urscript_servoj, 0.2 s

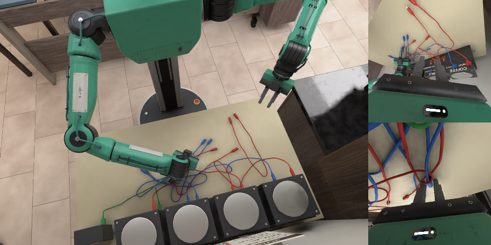R joints 66 19 -96 80 101 -69 -88, 502 19 17, -40 31 -86, -60 -80 -1, 18. L joints 96 95 -101 135 90 -57 -7, 429 352 260, 35 -36 -86, 72 70 0, 26. Torso joints 757. Base. Camera 801 -32 1098, -40 5 -91, 23 97 -4
servoj([1.1558, 0.3290, -1.6760, 1.4036, 1.7616, -1.2016, -1.5389]) # right
rq_move(212) # right
servoj([1.6711, 1.6494, -1.7567, 2.3501, 1.5634, -0.9861, -0.1186]) # left
rq_move(195) # left
set_torso([0.757])
set_base([0.000, 0.000, 0.0000])

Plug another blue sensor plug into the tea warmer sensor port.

servoj([1.1516, 0.3243, -1.6813, 1.3956, 1.7552, -1.1981, -1.5296]) # right
rq_move(210) # right
servoj([1.6722, 1.6479, -1.7555, 2.3477, 1.5662, -0.9880, -0.1195]) # left
set_base([0.000, 0.000, 0.0002])
